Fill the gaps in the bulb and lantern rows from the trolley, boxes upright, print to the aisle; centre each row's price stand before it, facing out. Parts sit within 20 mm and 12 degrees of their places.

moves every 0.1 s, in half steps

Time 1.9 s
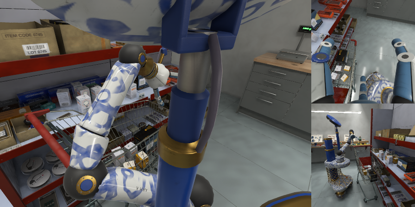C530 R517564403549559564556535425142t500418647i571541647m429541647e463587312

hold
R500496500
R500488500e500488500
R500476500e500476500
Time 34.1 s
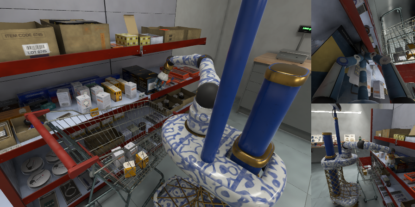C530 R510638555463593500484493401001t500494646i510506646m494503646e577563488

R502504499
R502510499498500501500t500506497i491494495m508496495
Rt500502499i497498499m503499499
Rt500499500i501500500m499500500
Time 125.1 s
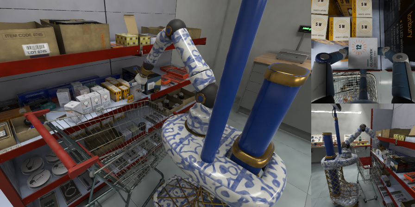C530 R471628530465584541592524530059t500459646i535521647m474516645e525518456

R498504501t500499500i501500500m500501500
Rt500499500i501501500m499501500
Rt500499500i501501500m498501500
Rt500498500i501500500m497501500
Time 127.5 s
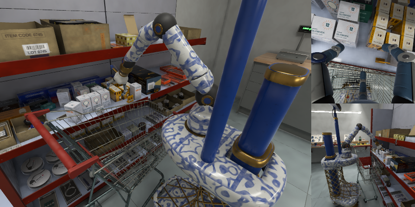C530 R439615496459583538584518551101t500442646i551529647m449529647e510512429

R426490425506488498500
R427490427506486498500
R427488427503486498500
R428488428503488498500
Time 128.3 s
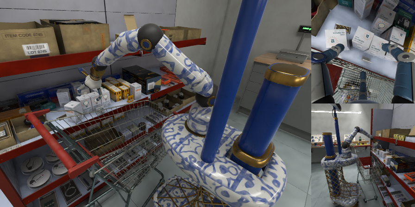C530 R406609465456583534573511567101t500442646i551529647m449529647e497520406

R429486430503486498500
R434488437504488499500
R448494451504490499500
R465500468502490499500
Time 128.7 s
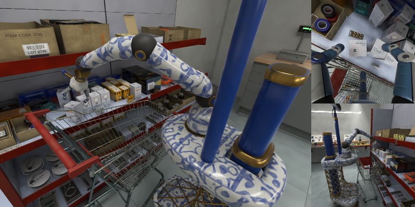C530 R393608452455583533567508573101t500442646i551529647m449529647e492527400

R482502485
hold
hold
hold
R495526503t500501500i499500500m501500500
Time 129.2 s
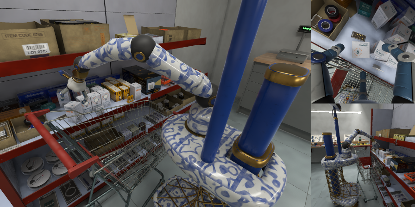C530 R392608451454583532566508575101t500442646i551529647m449529647e491529400

R489552505500502500500
R486562508
R489562508
R489556508501500502500
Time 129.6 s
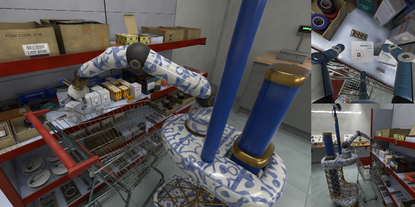C530 R389620453455583532567508574100t500442646i550529647m450529647e486537402

R489552505t500502500i498499500m502499500
R490542502t500508500i493496500m507496500
R492530503t500511500i490494500m510494500
R497514502t500510500i490494500m510494500
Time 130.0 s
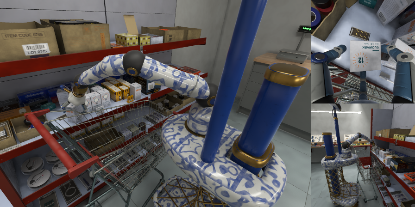C530 R387630454454583532567508574087t500449647i545526647m455526647e483543403

Rt500506500i490494500m510494500
Rt500508500i491495500m505497500
R500500500t500499500i501500500m504497500
Rt500501500i499498500m501499500
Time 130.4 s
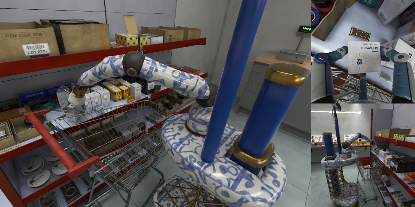C530 R387630454454583532567508574074t500453647i540524647m464521647e483544403

Rt500505499i493494498m507496498
Rt500511499i485490497m512493497
Rt500514498i482489496m515492496
Rm512493497
Ri485489496
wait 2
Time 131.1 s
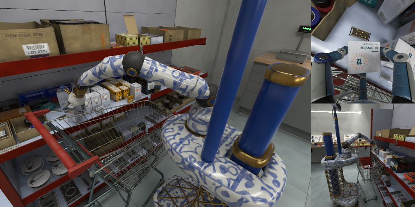C530 R387630454454583532567508574068t500455647i537523647m468518646e483544403

hold
R503476498500502500500
R508448494500504500500
R518426487500506500500t500513497i487487496m508496498
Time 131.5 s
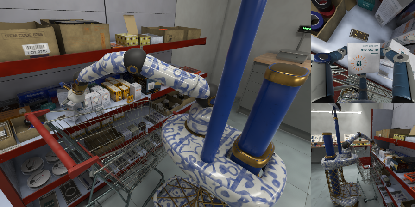C530 R388623453455583533568508573064t500455647i535523646m471516645e484541402

R527414483500508497500
R538408481500508497500i489486496m506497498
R546412482500510497500
R557426494500514497500
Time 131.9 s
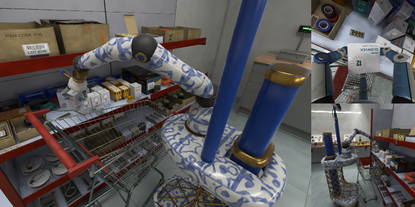C530 R397604449458583536573507568064t500455646i536523646m472517645e492528395

R565444509499516496500i489485497
R572470533499518496500
R574496553499522498500
R570514566500520500500i488485496m504496499
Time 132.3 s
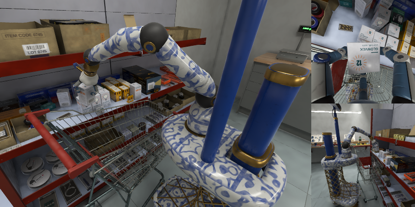C530 R412600457464584541582507557064t500455646i537522646m472517645e500518392

R566522573503518500500
R562526579503518500500
R557528578500518500500
R551526579500516500500
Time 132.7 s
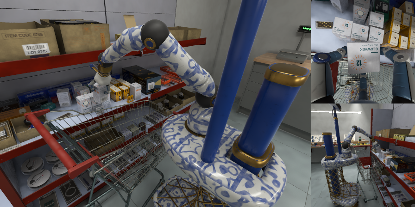C530 R426605474469583546588507546064t500455646i537522646m472516645e501517397

R543526575501514502500t500513498i488484496m503497499
R526524558501512502500
R509520538500508500500
R501512519500504500500
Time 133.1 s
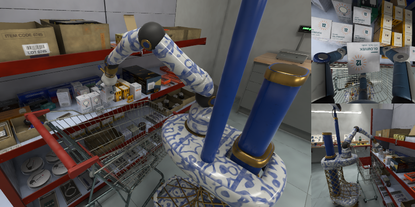C530 R430610485472583548592508540065t500454646i537521646m472516645e498519404

Rm502497500
hold
hold
R503512500493504497500
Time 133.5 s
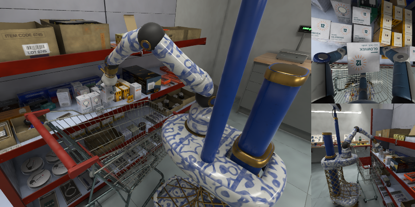C530 R430611485472583548592508539065t500454646i537521646m472516645e498519404

R505528504487506495500
R505536507487506495500
R505538507487504495500m501497500
R503540505490504497500
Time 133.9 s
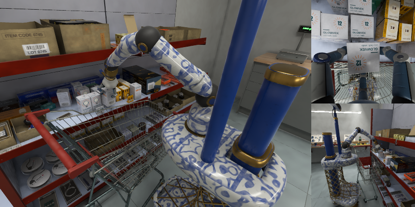C530 R432619486478589540594508534065t500454646i537521646m471516646e495523409

R499540506494502499500
R496538505
R495534506
R496526505
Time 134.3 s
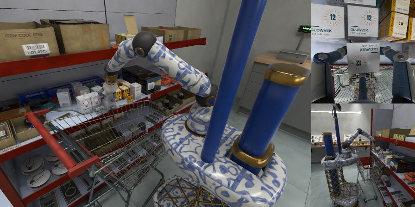C530 R431627488478590539594508533065t500454646i537521646m471515646e492527413

R498520504t500510498i490491497m501499499
Rt500503500i497496500m501500500
R500504500t500499500i501500500m499500500
Rt500499500i501500500m498501500
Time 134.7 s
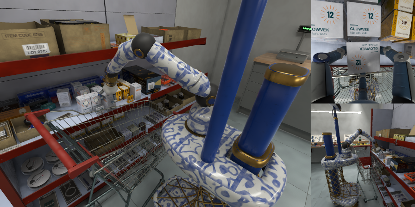C530 R431629488478589539594508533067t500453647i539522647m471515646e491529413

Rt500499500i501501500
Rt500498500i501501500m497502500
Rt500495500i504502500m493504501
Rt500490500i509505500m485509501
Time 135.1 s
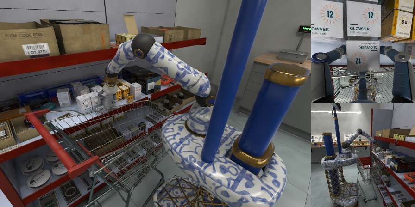C530 R431629488478589539594508533075t500449647i541524647m466518646e491529413

Rt500493500i507504500m486509501
Rt500498500i504502500
Rt500503500
R500496500
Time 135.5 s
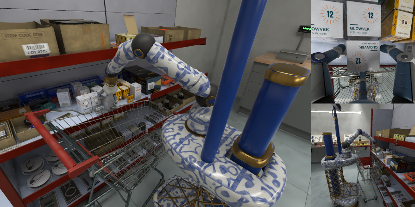C530 R431629488478589539594508533091t500445647i546527647m454526647e491529413

R501484502
R502466499m500501500
R505448494498498501500
R512436486495498503500t500499500i501501500m498502500
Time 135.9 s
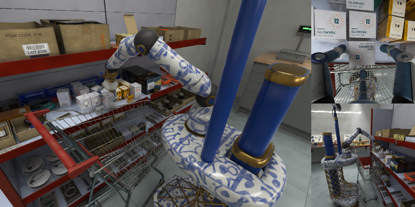C530 R431621487477590538594510534091t500446647i547527647m454526647e494525412

R529426475487498506500
R545418466479496508500
R555416459480494509500t500499500
R559420456487496509500
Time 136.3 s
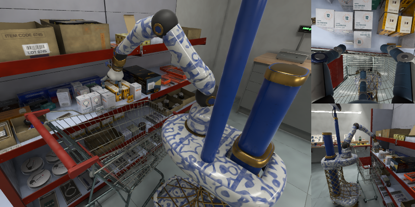C530 R441603479469591526591521535094t500445647i547527647m452528647e509509413

R561426448498498511500
R562434439508498511500
R562446435515496511500
R558456433519496509500e617460479
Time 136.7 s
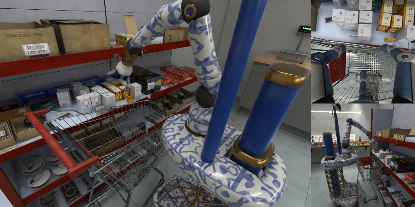C530 R454590465460586532588526539094t500445647i547528647m452528647e533496405

R546468443514498510500e607472503
R533476457509498509500
R519486475
hold
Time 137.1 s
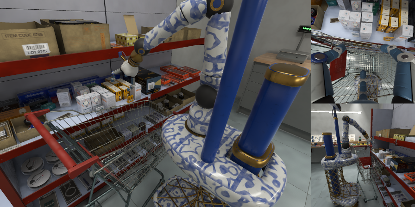C530 R460585458455582537586528542094t500445647i547528647m452528647e552491408

hold
R499500498
hold
hold
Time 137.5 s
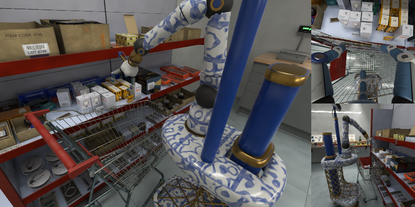C530 R460585458456582537586528542094t500445647i547528647m452528647e552491408

hold
hold
hold
hold
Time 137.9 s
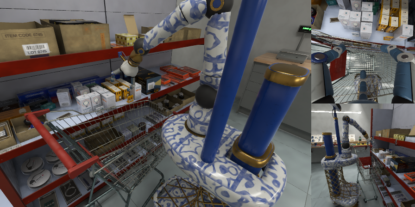C530 R460585458456582537586528542094t500445647i547528647m452528647e552491408

done
